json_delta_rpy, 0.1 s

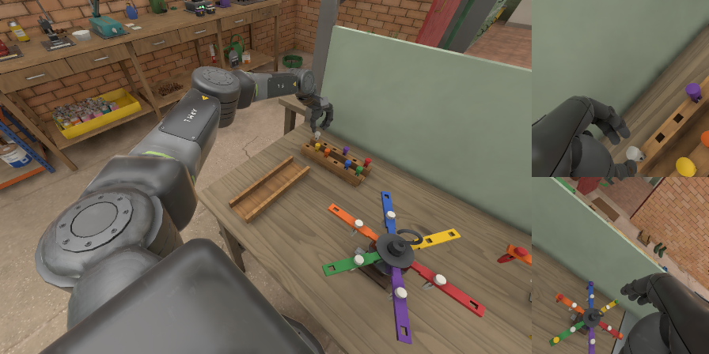R 415 -286 510, 0 0 -100, 100 0 0, 96, tips 15 -12 123, 21 106 124, 4 106 125, -13 107 122, -28 104 102. L 667 395 98, 0 0 -100, -97 26 0, 26, tips 15 -26 125, 24 -67 125, 6 -68 125, -10 -40 66, -21 -39 59. Base. Head 45 48. Camera 59 56 588, 45 47 -76, 71 -71 -2

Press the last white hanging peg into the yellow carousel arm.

{"left": {"position": {"x": -0.1, "y": 0.3, "z": -5.7}, "grip": 0.26, "thumb": {"thumb_x": -0.1, "thumb_y": -2.0, "thumb_z": -0.1}, "middle": {"middle_x": 0.5, "middle_y": 1.5, "middle_z": 0.5}}}
